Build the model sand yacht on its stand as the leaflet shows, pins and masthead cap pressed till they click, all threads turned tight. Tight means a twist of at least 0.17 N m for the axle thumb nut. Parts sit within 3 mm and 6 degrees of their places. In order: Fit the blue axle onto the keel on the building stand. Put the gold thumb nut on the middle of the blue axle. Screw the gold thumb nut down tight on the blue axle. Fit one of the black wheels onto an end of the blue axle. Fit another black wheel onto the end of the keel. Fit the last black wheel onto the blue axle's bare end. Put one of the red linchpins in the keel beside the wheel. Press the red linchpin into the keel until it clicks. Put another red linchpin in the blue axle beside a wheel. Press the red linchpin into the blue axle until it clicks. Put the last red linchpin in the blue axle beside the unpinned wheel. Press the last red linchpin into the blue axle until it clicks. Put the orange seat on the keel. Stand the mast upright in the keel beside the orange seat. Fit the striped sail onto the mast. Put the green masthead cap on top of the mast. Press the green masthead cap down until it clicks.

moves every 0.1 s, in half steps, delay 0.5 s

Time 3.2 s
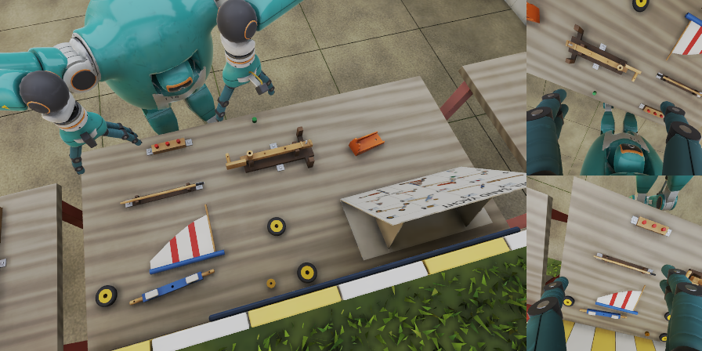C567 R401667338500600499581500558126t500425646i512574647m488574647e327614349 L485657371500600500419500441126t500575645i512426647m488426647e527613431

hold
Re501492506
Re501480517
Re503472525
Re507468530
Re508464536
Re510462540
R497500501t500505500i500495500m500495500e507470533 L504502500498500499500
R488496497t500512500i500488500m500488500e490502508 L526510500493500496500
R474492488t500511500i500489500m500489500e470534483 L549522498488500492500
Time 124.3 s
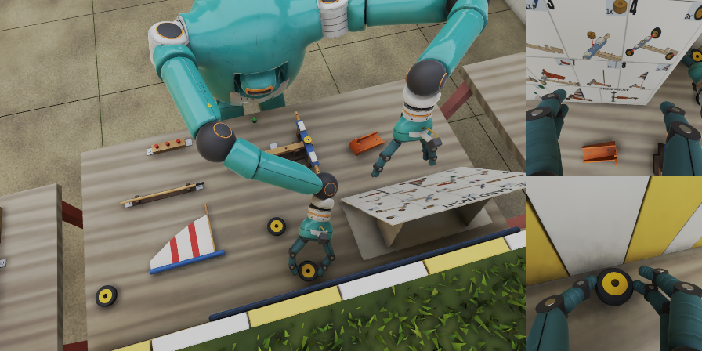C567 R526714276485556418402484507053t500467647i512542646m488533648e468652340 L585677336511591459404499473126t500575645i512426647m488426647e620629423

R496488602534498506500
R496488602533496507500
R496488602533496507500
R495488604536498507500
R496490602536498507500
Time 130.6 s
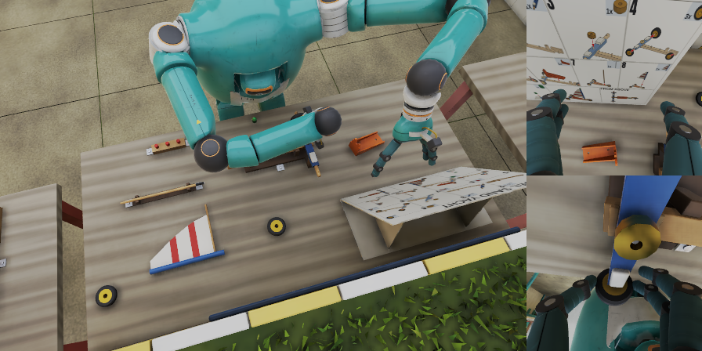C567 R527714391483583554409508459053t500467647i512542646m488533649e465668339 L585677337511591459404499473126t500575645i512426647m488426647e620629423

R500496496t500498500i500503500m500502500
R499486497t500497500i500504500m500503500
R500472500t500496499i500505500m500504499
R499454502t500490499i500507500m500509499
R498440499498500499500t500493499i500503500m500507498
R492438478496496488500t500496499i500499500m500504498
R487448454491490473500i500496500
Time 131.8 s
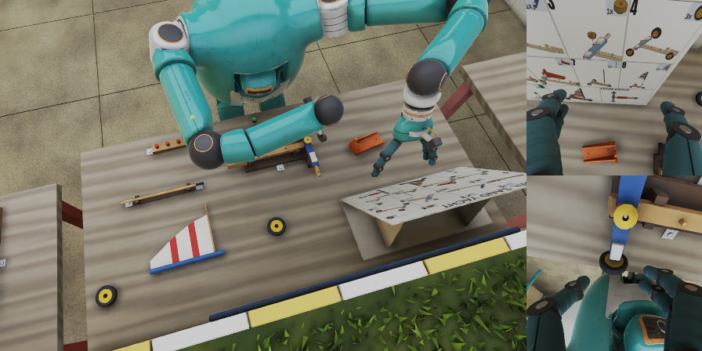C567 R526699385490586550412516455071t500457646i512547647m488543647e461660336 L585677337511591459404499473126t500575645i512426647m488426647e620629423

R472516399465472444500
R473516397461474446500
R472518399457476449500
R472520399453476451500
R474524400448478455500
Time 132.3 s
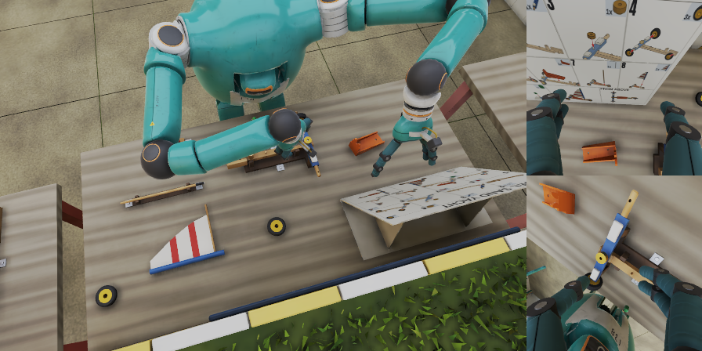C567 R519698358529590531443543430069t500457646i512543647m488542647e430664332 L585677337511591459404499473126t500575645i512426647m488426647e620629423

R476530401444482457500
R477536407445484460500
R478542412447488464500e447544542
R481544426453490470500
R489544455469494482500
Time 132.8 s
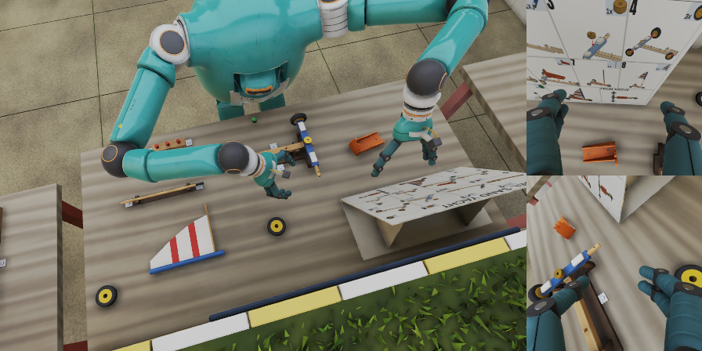C567 R512703330564576506479525405069t500457646i512543647m488542647e403675340 L585677337511591459404499473126t500575645i512426647m488426647e620629423

R496544481487498491500
R500528496
hold
hold
R500500500
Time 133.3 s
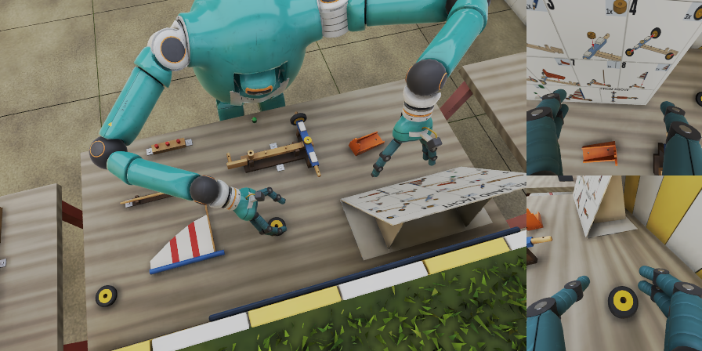C567 R506714309583554486492486401069t500457646i512543647m488542647e391686349 L585677336511591459404499473126t500575645i512426647m488426647e620629423

hold
R499504497
R498506496
R495508497
R495508497
R495508497
R496508495
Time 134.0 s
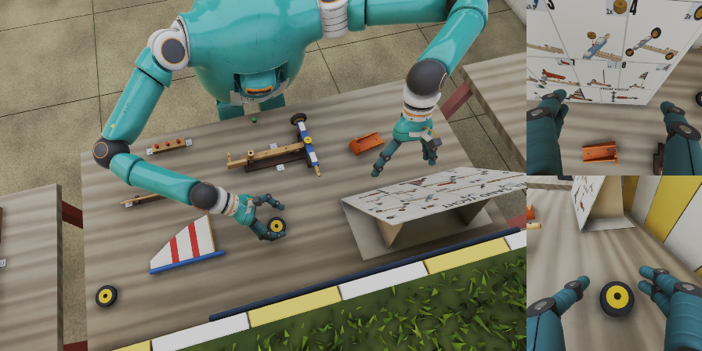C567 R506718308584553485492485401069t500457646i512543647m488542647e391689350 L585677337511591459404499473126t500575645i512426647m488426647e620629423

R496508495
R495508497
R497510498
R497510498499500502500
R498510499
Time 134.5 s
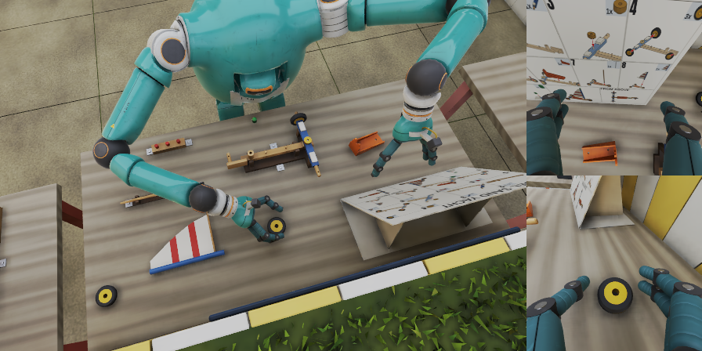C567 R505720307584553485492485401069t500457646i512543647m488542647e391690351 L585677337511591459404499473126t500575645i512426647m488426647e620629423

R500510500
R500512500
R500512500
R500510500
R500500500
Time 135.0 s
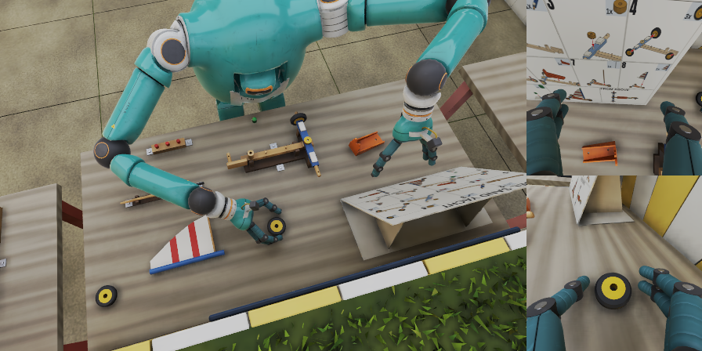C567 R504722307583553485492484402069t500457646i512543647m488542647e391690352 L585677337511591459404499473126t500575645i512426647m488426647e620629423

hold
hold
hold
hold
hold
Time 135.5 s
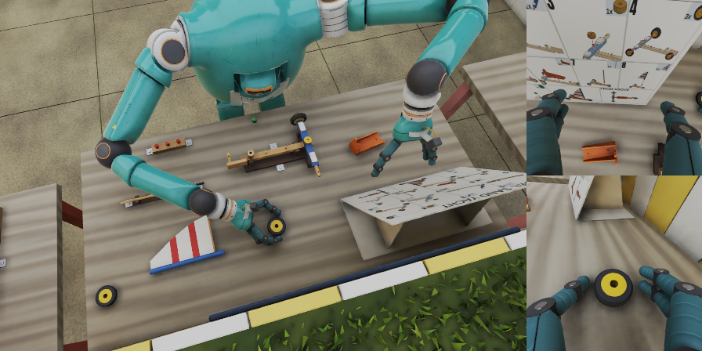C567 R504724307583553485492485401068t500457646i512543647m488542647e391692352 L585677337511591459404499473126t500575645i512426647m488426647e620629423

Rm500499500
Rm500486500
Rt500519500
Rt500520500m500486500
Rm500489500
Rm500485499
Rt500508499m500483498
hold
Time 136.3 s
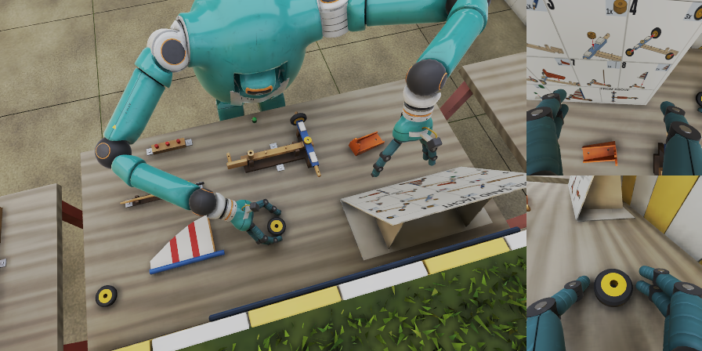C567 R504724307583553485492484402060t500461646i512543647m488532647e391691352 L585677337511591459404499473126t500575645i512426647m488426647e620629423

Rm500484497
hold
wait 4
R501502503
hold
hold
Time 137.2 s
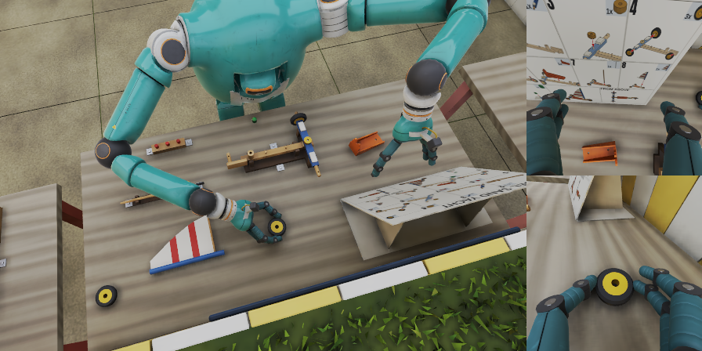C567 R504724307583553485492484402054t500467647i512543647m488534649e391691352 L585677337511591459404499473126t500575645i512426647m488426647e620629423

hold
R500486500
R500470500503500499500
R497448501509500501500
R493434507518500505500
R485424524537502509500
R474426540551504514500
R460442558556504517500
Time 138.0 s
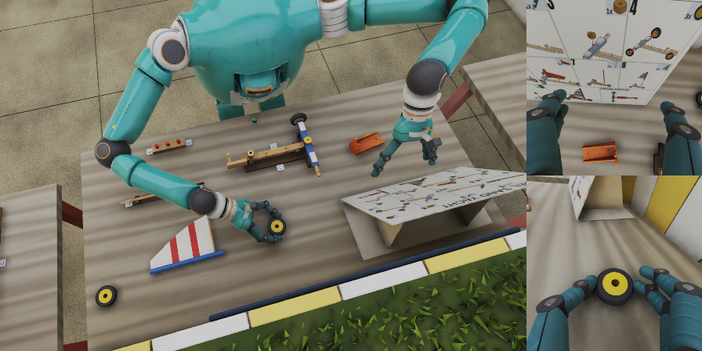C567 R504723307583553485493484401054t500467647i512543647m488533649e390690351 L585677336511591459404499473126t500575645i512426647m488426647e620629423

R450462575556504520500
R445474581555506521500
R446478584554506523500
R446478584552506526500
R446478584551508528500e473456516
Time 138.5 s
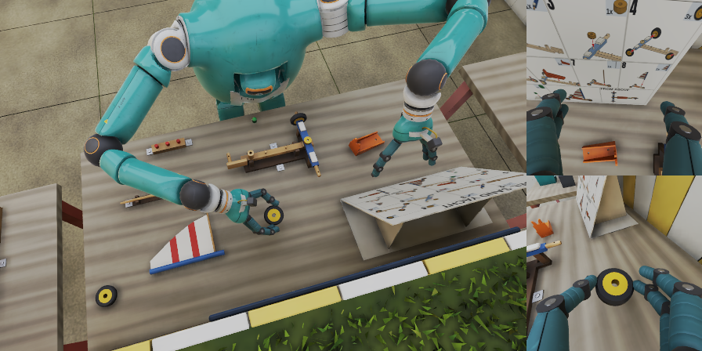C567 R500705314579561501490514402054t500467647i512543647m488533649e388677348 L585677336511591459404499473126t500575645i512426647m488426647e620629423

R446478584549508531500
R444480583548508536500
R445482581548508536500
R448490581547508538500
R461520565544508538500
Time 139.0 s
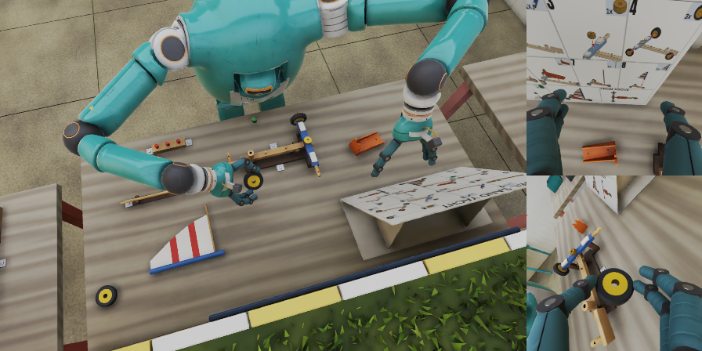C567 R485698337566569529476556421054t500467647i512543647m488533649e379666352 L585677336511591459404499473126t500575645i512426647m488426647e620629423

R475548543538506537500
R487558520524504525500
R495550508512502515500
R498528503
hold
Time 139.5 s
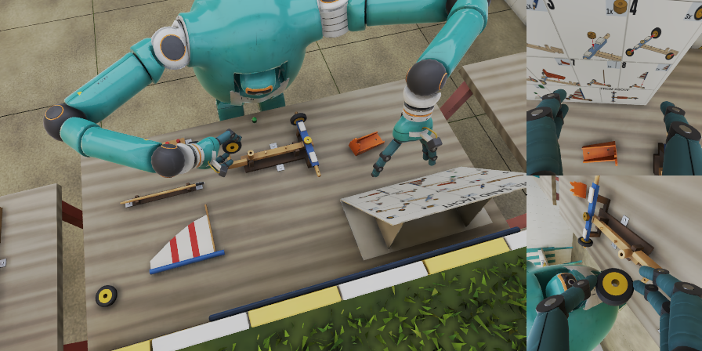C567 R471694359547569555449572454054t500467647i512543647m488533649e375660356 L585677337511591459404499473126t500575645i512426647m488426647e620629423

R500500500
R500500500500500500500
R500502500
R499512497
R499524494498498499500e501504498
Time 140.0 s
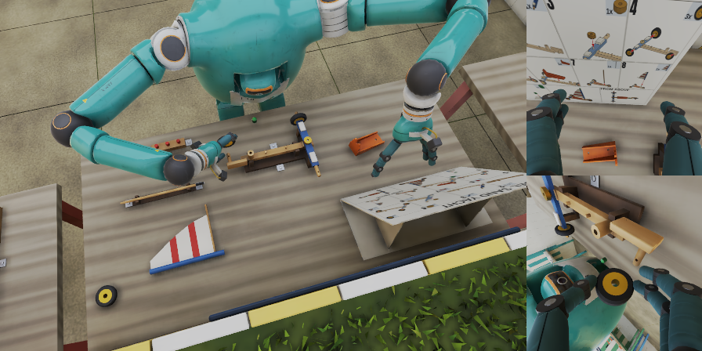C567 R468705364538566565436569467054t500467647i512543647m488533649e377665355 L585677337511591459404499473126t500575645i512426647m488426647e620629423

R498532492
R498534492497500501500
R500532496
R501524498498500499500
R500514500
hold
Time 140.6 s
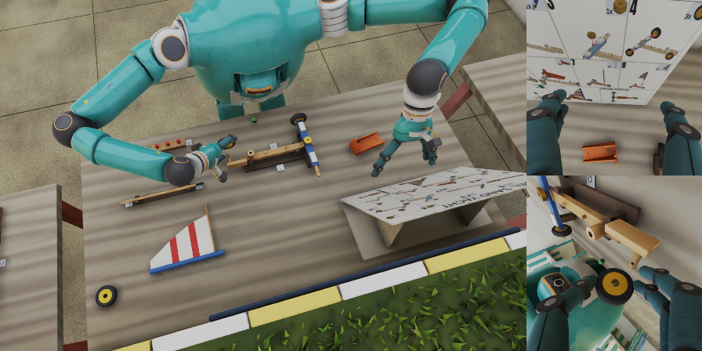C567 R468709363538566565436569466054t500467647i512543647m488533649e377666354 L585677337511591459404499473126t500575645i512426647m488426647e620629422

hold
hold
hold
hold
R501498498
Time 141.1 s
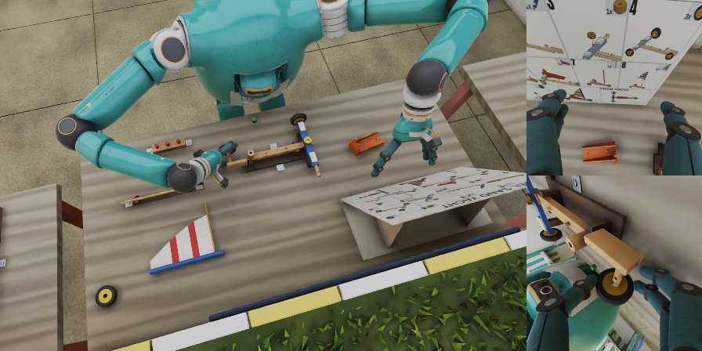C567 R468715363538567564437569465054t500467647i512543647m488533649e377669354 L585677337511591459404499473126t500575645i512426647m488426647e620629423

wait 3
R499500497
R500500493
R502500489
R503500488
R502500489
R502500489
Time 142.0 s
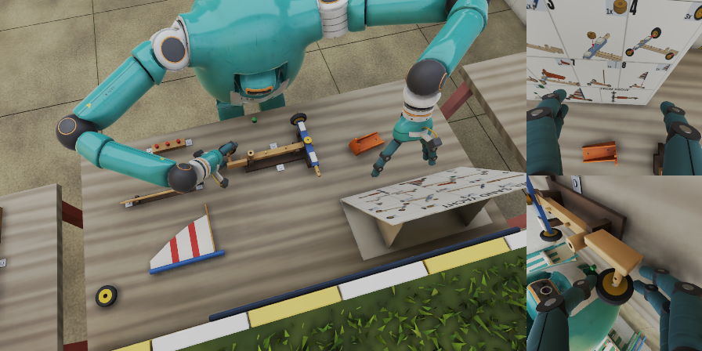C567 R468715362538567564436569465054t500467647i512543647m488533649e378669354 L585677337511591459404499473126t500575645i512426647m488426647e620629423

R502500489
R503500488
R505500489
R505500489
R502500489
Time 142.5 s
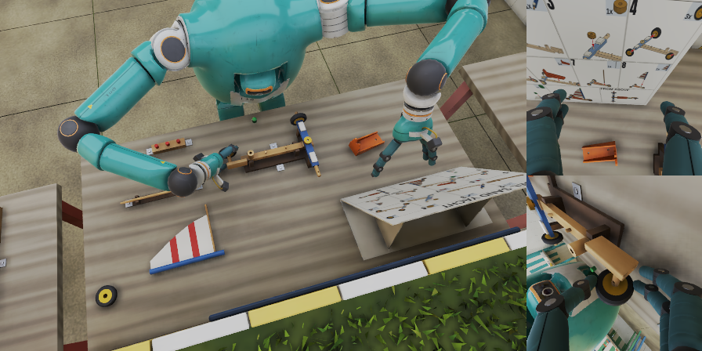C567 R468715359538567564436569465054t500467647i512543647m488533649e379669353 L585677337511591459404499473126t500575645i512426647m488426647e620629422

R502500489
R502500489
R502500489
R503500488
R503500488
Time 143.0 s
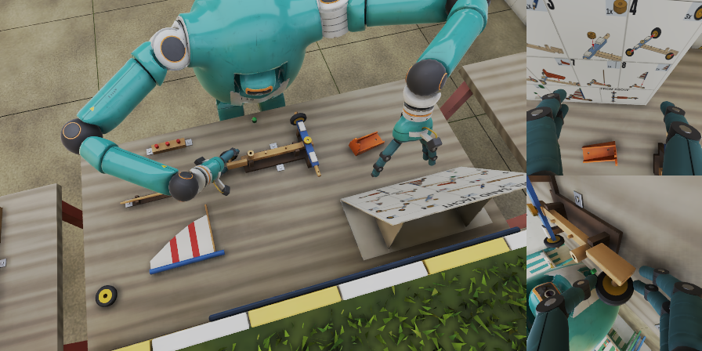C567 R469715356538567564436569465054t500467647i512543647m488533649e381670352 L585677337511591459404499473126t500575645i512426647m488426647e620629422

R504500491
R504500491
R503500492
hold
hold
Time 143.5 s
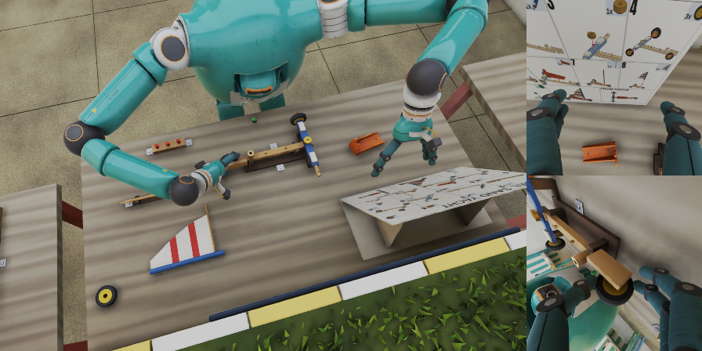C567 R470715353538567564437569465054t500467647i512543647m488533649e382671351 L585677337511591459404499473126t500575645i512426647m488426647e620629422

hold
Rt500504499m500492499 L518500505
Rt500501500m500499500 L538500510
Rt500499500i500502500m500502500 L552500515
R498496499t500497500i500503500m500503500 L559500516
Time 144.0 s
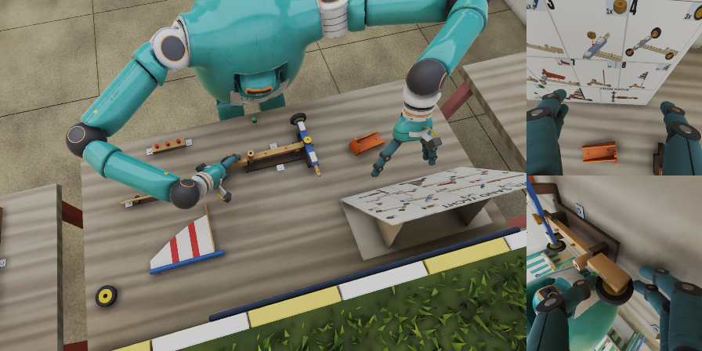C567 R470715352538567564436569465054t500467647i512543647m488533649e383671350 L585677337511591459404499473126t500575645i512426647m488426647e620629423

R491490496t500496500i500505500m500504500 L557500515
R483480496t500489499i500508500m500509499 L549502513
R475464494t500491499i500506500m500507499 L531500508
R470450490501500503500t500495499i500502500m500504498
R465446477500504514500t500499499i500497500 L500500500
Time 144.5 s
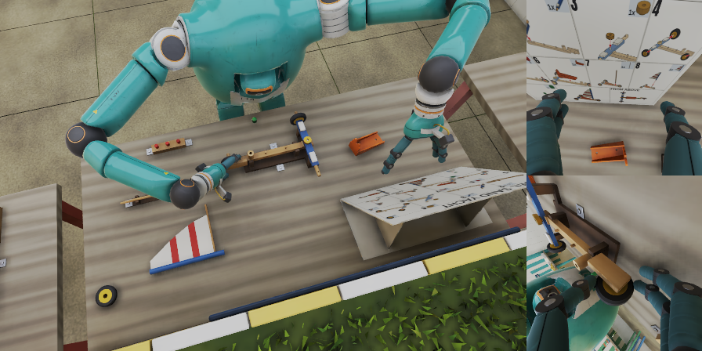C567 R470714352538567564436569466057t500465647i512544647m488536649e383671350 L595677339511591459404499473126t500575645i512426647m488426647e622630430

R463450462499510531500i500495500m500499499
R454466442497518548500i500493500e518456483
R443482425498524563500t500501500
R439490418494528568500
R439496418493528567500i500498500e539470473
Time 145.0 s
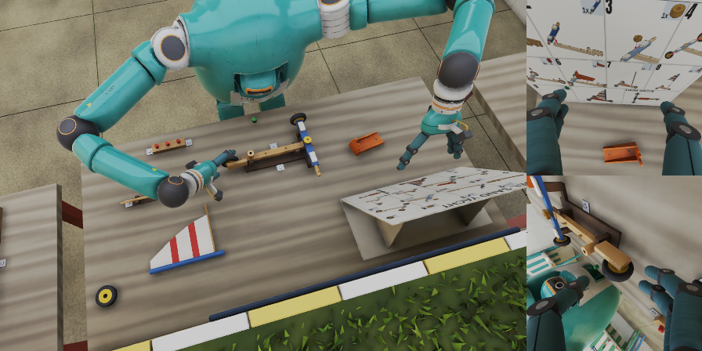C567 R463704349536569563433566466073t500456646i512549647m488543647e380664352 L602677341511591459404499473126t500575645i512426647m488426647e623631434

R439500418488530566500e540456476
R437504417481532566500e544442476
R437508417475532565500e545444479
R437510417473532564500e544454483
R437512417468534560500e547456483
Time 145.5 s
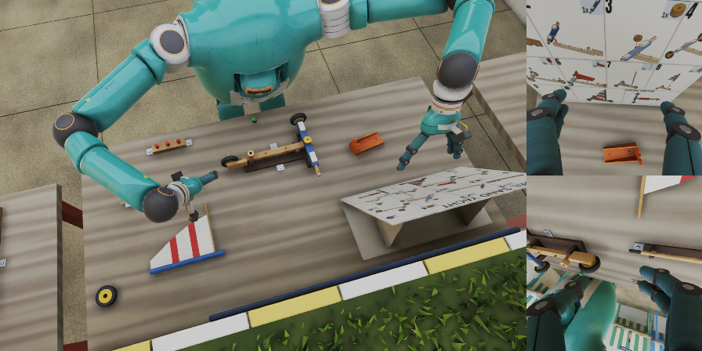C567 R447699330508582556403521484069t500457646i512543647m488542647e387655346 L602677341511591459404499473126t500575645i512426647m488426647e623631434

R437512417465532558500e551458483
R437512417460532555500e550464485
R437512417455530552500e548476488 Le499496502
R437514417451528550500e542496487
R437518417448528547500
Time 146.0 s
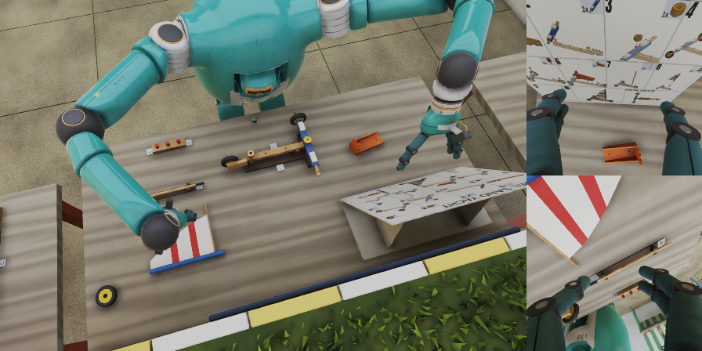C567 R429700308473587542409463517068t500457646i512542647m488542647e399642341 L602677341511591459404499473126t500575645i512426647m488426647e623631434

R437520417444528542500 L500496500
R436526418441524540500
R438530419440520538500
R439534421438520534500
R445538427440516530500
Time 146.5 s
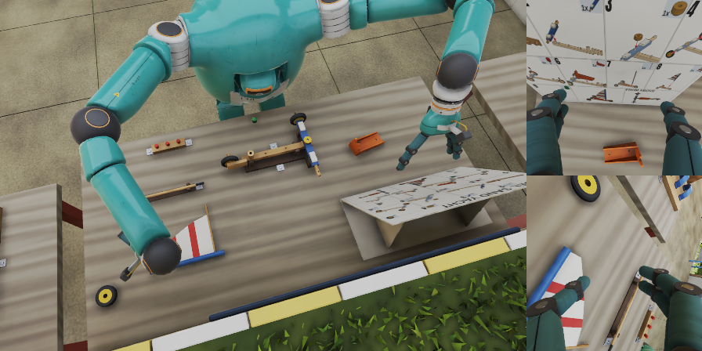C567 R411703285442579521444443560068t500457646i512542647m488542647e411638337 L602677341511591459404499473126t500575645i512426647m488426647e623631434

R455540437449512527500
R474546459470508517500
R490548482486502507500
R499534494
hold
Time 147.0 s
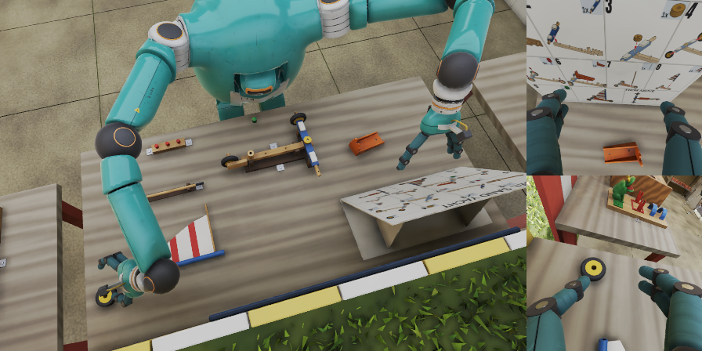C567 R394709264420560498477472593068t500457646i512542647m488542647e420649333 L602677341511591459404499473126t500575645i512426647m488426647e623631434

R500504500
hold
hold
hold
R500502500
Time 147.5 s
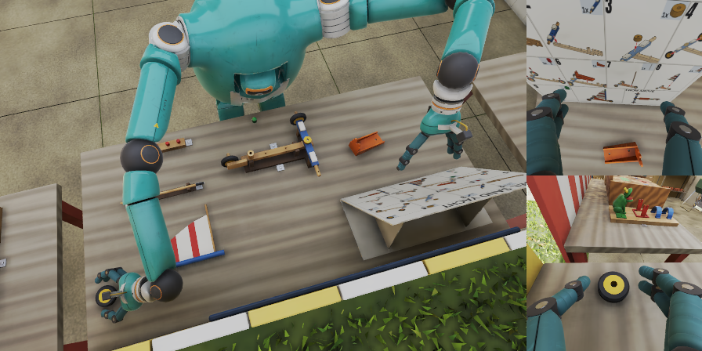C567 R390717259415553492482485597068t500457646i512542647m488542647e426660332 L602677341511591459404499473126t500575645i512426647m488426647e623631434

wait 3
R500502500
R496506500
R493508500
R493508500
R493508500500502500500
R493508500
R493508500
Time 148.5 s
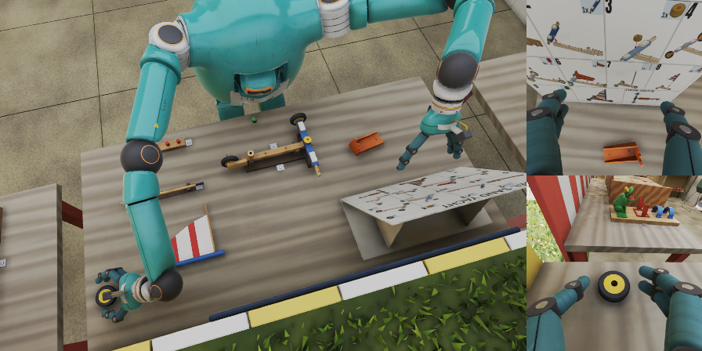C567 R390718259415553492481485597068t500457646i512542647m488542647e426661332 L602677341511591459404499473126t500575645i512426647m488426647e623631434

R493508500
R496510500
R500512500
R500512500
R500510500
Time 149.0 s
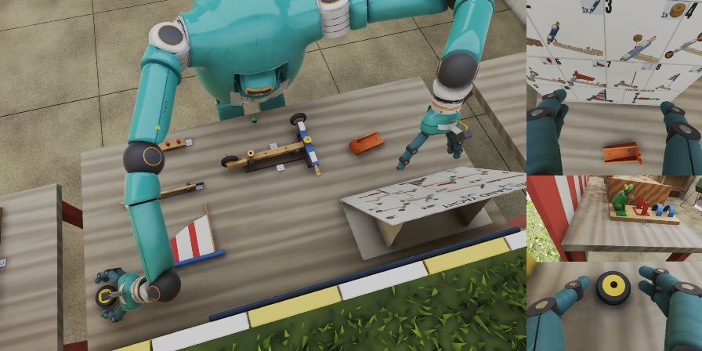C567 R388720259415553493482484597068t500457646i512542647m488542647e426663332 L602677341511591459404499473126t500575645i512426647m488426647e623631434

R500510500
R500510500
R500500500
hold
Rt500499500
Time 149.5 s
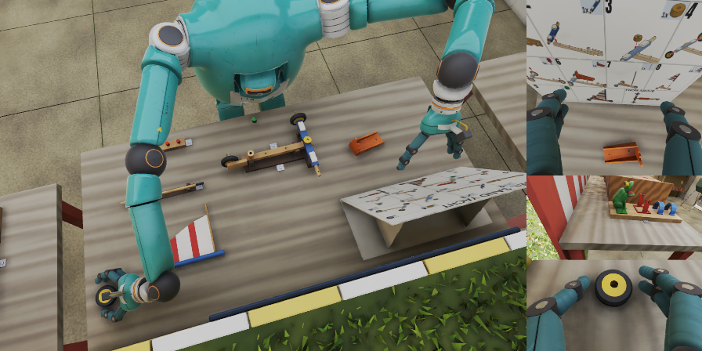C567 R387723259415553493482485597068t500457646i512542647m488542647e427666332 L602677341511591459404499473126t500575645i512426647m488426647e623631434

hold
hold
hold
Rt500501500m500487500
Rt500512500m500485500
